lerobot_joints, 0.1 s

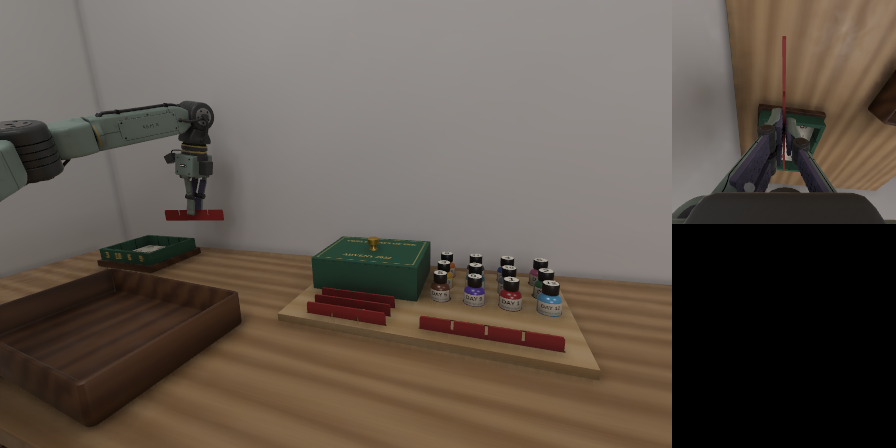R joints -36 107 89 54 -92 -105 70, 865 144 153, -1 21 -98, -100 -6 0, 2. Torso joints 612. Base. Camera 143 -510 293, 92 31 -23, 31 -95 -6
{"j1.pos": -36.4, "j2.pos": 107.2, "j3.pos": 89.1, "j4.pos": 54.0, "j5.pos": -92.1, "j6.pos": -105.1, "j7.pos": 70.3, "grip.pos": 2, "t1.pos": 612.5, "forward.pos": 0.0, "left.pos": 0.0, "turn_left.pos": 0.0}

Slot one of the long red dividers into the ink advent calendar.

{"j1.pos": -37.6, "j2.pos": 106.4, "j3.pos": 89.0, "j4.pos": 51.6, "j5.pos": -90.8, "j6.pos": -104.4, "j7.pos": 73.9, "grip.pos": 0, "t1.pos": 612.5, "forward.pos": 0.0, "left.pos": -0.1, "turn_left.pos": 0.0}
